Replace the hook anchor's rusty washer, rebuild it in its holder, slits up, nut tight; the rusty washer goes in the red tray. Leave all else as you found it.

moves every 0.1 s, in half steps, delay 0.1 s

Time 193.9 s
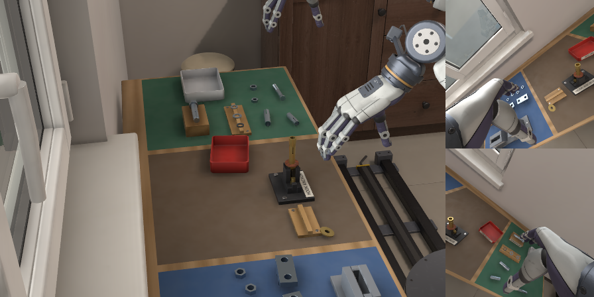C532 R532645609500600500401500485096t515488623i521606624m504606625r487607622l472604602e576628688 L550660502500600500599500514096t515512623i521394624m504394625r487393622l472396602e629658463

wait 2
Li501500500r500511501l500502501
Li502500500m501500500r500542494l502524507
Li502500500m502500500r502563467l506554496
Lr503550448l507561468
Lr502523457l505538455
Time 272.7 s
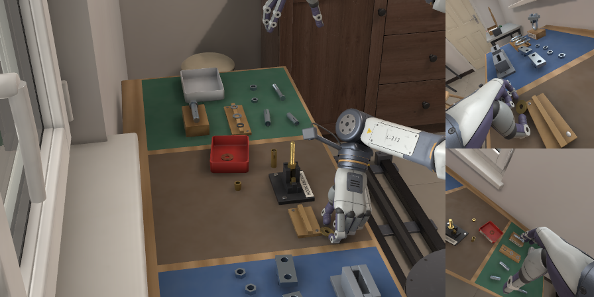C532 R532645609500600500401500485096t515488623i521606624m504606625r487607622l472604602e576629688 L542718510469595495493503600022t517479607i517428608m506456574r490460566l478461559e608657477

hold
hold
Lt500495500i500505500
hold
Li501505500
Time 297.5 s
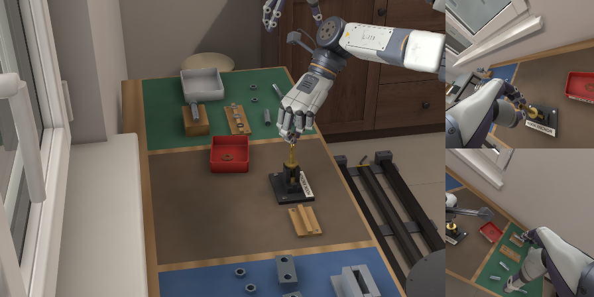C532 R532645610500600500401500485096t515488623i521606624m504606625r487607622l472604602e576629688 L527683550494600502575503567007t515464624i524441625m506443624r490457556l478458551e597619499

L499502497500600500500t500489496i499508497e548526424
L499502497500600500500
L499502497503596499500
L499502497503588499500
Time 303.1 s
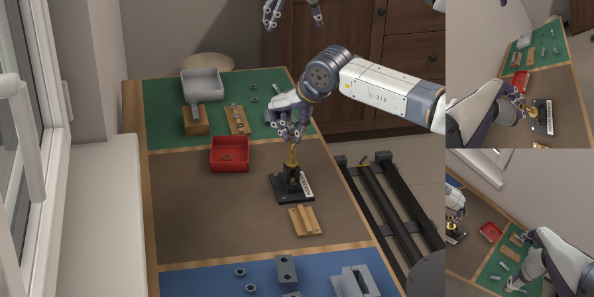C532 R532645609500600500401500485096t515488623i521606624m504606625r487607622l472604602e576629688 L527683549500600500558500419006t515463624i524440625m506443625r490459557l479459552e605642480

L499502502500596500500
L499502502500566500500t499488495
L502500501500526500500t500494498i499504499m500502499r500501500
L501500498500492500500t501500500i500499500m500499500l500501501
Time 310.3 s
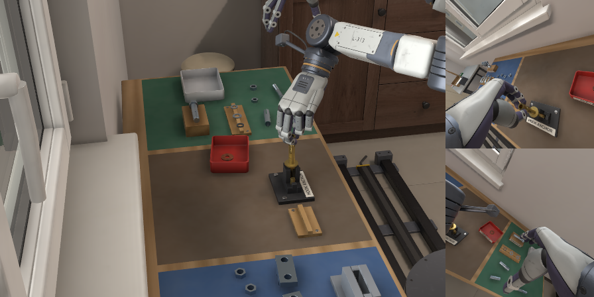C532 R532645609500600500401500485096t515488623i521606624m504606625r487607622l472604602e576629688 L527683550500600500568500573007t516464624i524441625m506443624r490460563l478460557e593624504

L500500500502618501500t500488496m500505498l501499498
L500500500502614501500r500500497l500500498
L501500498502606501500i499508497l500500498e544530435
L501500498502600501500r500499497l500500498
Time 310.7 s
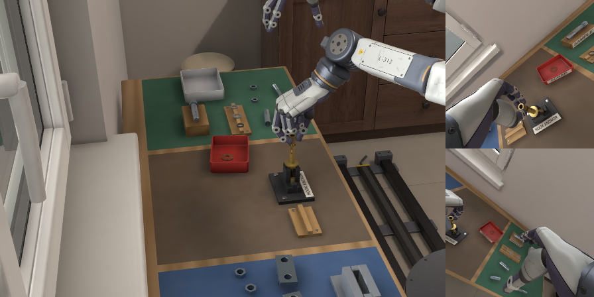C532 R532645609500600500401500485096t515488623i521606624m504606625r487607622l472604602e576629688 L527683550500600499600500501007t515464624i523441625m507443625r490460560l479460554e603629486

L498500499502596501500
L498500499503592499500r500499498l500499498
L498500499501590498500
L498500499500590500500e478564511
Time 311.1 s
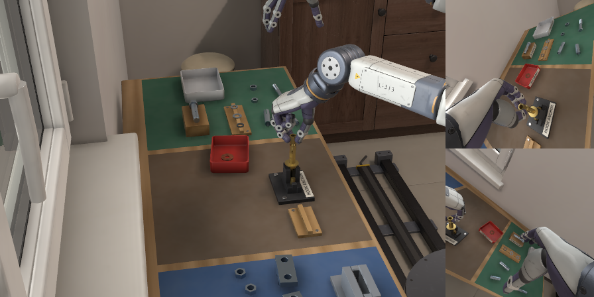C532 R532645609500600500401500485096t515488623i521606624m504606625r487607622l472604602e576629688 L527683549500600500579500439007t515464624i524441625m507443625r490459557l478459552e607636479

L497500501500596500500r500499499e461582532
L498502499500606500500
L500502500502602501500
L500500500502576501500t500488496r500499499
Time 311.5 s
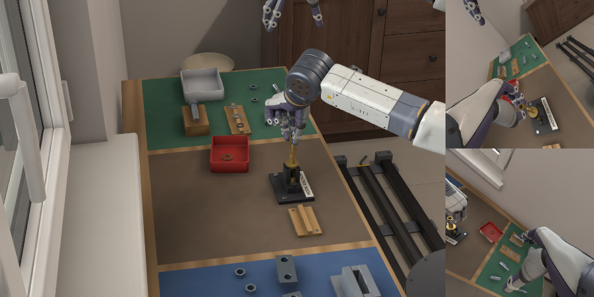C532 R532645609500600500401500485096t515488623i521606624m504606625r487607622l472604602e576628688 L527683549500600500523500403007t515464624i524441625m507443625r490458556l478458551e600649485

L500500500500540500500t500493498i499504499m500503499
L500500500498502499500t500499500i500501500m500501500r500501500
L500500500498466499500t500502500i500498500m500498500r500501500
L501500498497428501500t500503500i500497500m500497500
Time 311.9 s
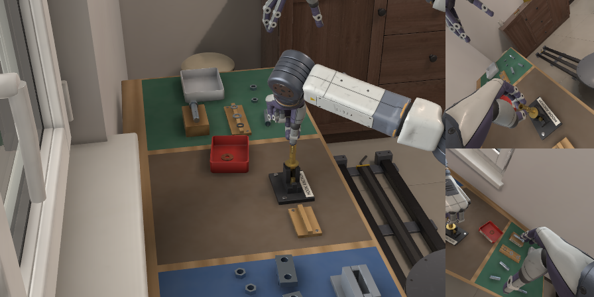C532 R532645609500600500401500485096t515488623i521606624m504606625r487607622l472604602e576628688 L527683549500600500502500400008t514465624i524441625m507442625r490458556l478458551e595650492

L501500498499402502500e551482436
L503498499501398503500
L502498501502404501500
L501500503502406501500m500499500r500500501
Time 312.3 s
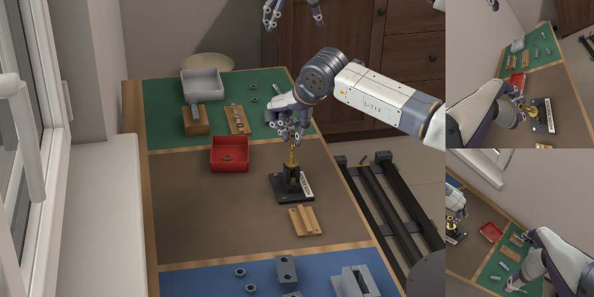C532 R532645609500600500401500485096t515488623i521606624m504606625r487607622l472604602e576628688 L527683549500600499562500421013t514468624i524438625m507440625r490458556l478458551e604647481

L499500502500404500500
L501500503500404500500m500499500r500500502l500501501
L501498503500400500500t501501500m500499500r500501504l500501503
L499500502499394502500i500499500m500499500
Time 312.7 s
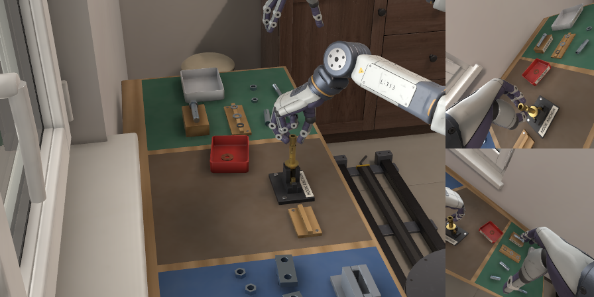C532 R532645609500600500401500485096t515488623i521606624m504606625r487607622l472604602e576628688 L527683549500600500597499477014t514468624i524438625m507439625r490459558l478459552e605642480

L497500501499388502500r500502504l501501506
L496500503500384500500t500501500r500500505e447476576
L499500502500382500500
L499498502498380499500r500499503l500500502e446476601
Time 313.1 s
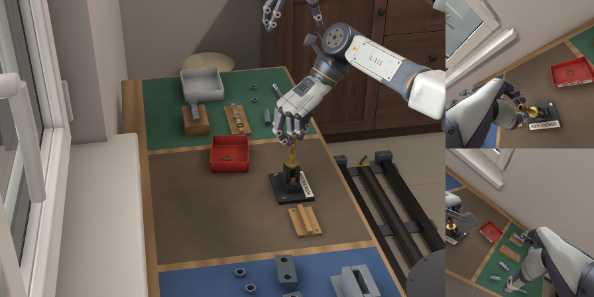C532 R532645609500600500401500485096t515488623i521606624m504606625r487607622l472604602e576628688 L527683550499600501585500552016t515469624i524437625m507438625r490460564l479460558e597638490

L501500503499382497500m500499500e456452608
L501500503499386497500t500496500i500505500m500505500e469436608
L500498500498414499500e481452585
L500496500498450499500i500505500e491472554
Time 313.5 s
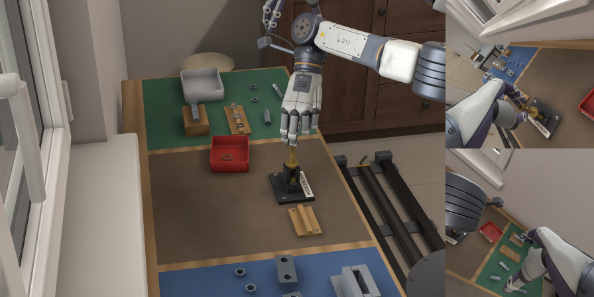C532 R532645609500600500401500485096t515488623i521606624m504606625r487607622l472604602e576629688 L527683550500600500522500598013t515467624i524440625m507440625r490459566l479460559e588629511

L501500498500490500500t500501500i499505500m499500500
L501500498500522500500i499506500e509484487
L501500498500564500500t500496499i499502499m500503499
L500500500501596498500t501490497i499502498m500505498r500500498l500500498
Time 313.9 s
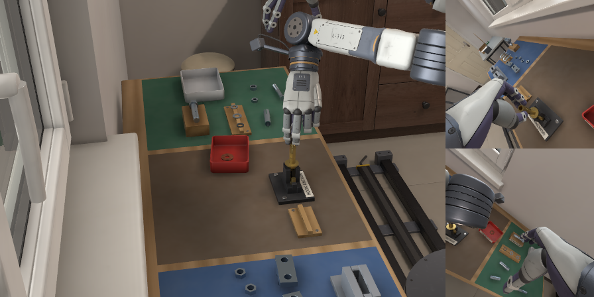C532 R532645609500600500401500485096t515488623i521606624m504606625r487607622l472604602e576629688 L527683550500600500521500598011t515468624i524444626m506441625r490459566l479460559e588625516

L503500499501614498500t501489497r500500497
L501500498500618500500t500489497i499503499l501500497
L501500498502618501500t500489497i499505498m500505498r499500497
L500500500503616499500t499489497i499507498m500506498r499500497l501499498e553524410
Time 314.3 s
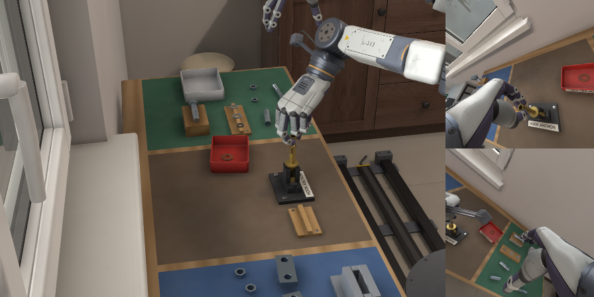C532 R532645609500600500401500485096t515488623i521606624m504606625r487607622l472604602e576629688 L527683550500600499584500554008t516465624i523442625m506442625r491459563l479460557e596624498

L500500500502612501500t499488496m500507497l500500498
L500500500502606501500r500499497l500500498
L501500498502600501500l500500498
L499500497502594501500r500499497l500499498e516534472
